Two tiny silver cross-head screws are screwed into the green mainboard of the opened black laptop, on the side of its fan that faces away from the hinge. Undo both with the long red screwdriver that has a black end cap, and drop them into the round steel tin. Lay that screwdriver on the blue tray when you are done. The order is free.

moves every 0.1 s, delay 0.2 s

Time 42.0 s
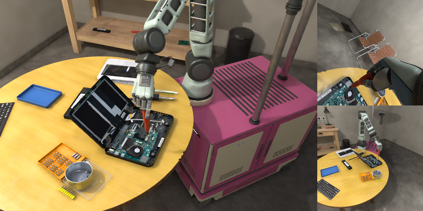C541 R492643410493599491487490401003t514533604i516562608m505534554r492532549l482532545e545561524

R503499500500521500500
R502499500500520500500
R502499500500521500500
R502498499500523500500
R502498499500524500500
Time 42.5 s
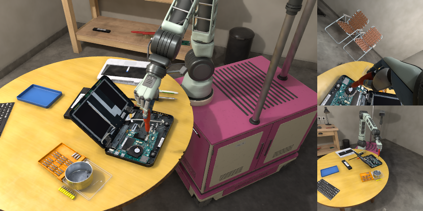C541 R493644410490599495450490414003t514533604i516562608m505534554r492532549l482532545e550560524

R502498499499524500500
R502499499499530500500
R502499498500541500500e450509478
R501499497500548500500e443515464
R501499496500550500500e450519453
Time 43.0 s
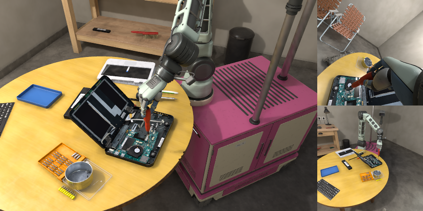C541 R494643409489599499416490447003t514533604i516562608m505534554r492532549l482532545e541561521

R502500496501547500500e463521451
R501500497501542500500e473520455
R501500498501534500500
R501500499501526500500
R501499500501517500500
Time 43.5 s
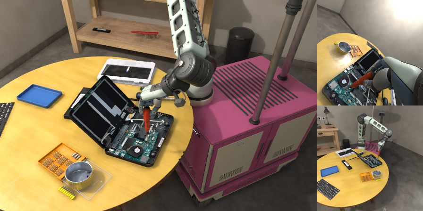C541 R494643408491599507403490522003t514533604i516562608m505534554r492532549l482532545e518571499

R500499501500508499500
R501499501500503499500
R501499501
hold
hold
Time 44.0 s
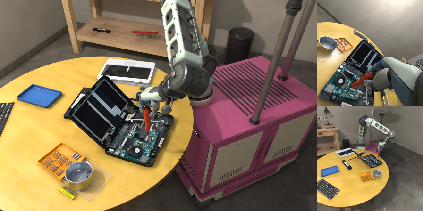C541 R494643407495599511416490554003t514533604i516562608m505534554r492532549l482532545e515574492

hold
R500500500
R500501500
R500503500
R500503500
R500503500
hold
